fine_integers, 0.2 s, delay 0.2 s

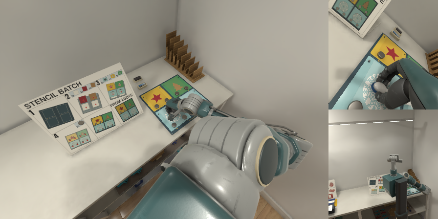R 321 -383 25, 0 -1 -100, 98 -19 0, 16, tips 14 28 124, 26 58 125, 7 60 125, -11 43 56, -22 42 51. Base. Head -49 57. Camera 96 -58 673, 36 -41 -84, -76 -66 0
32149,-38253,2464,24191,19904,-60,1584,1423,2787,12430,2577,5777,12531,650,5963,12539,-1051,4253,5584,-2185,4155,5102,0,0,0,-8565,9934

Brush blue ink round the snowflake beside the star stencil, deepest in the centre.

30861,-39020,2340,24202,19893,-56,80,1908,5379,11531,2083,4095,11783,590,5164,12176,-1059,4255,5589,-2127,4109,5193,-1,22,2,-8570,9934
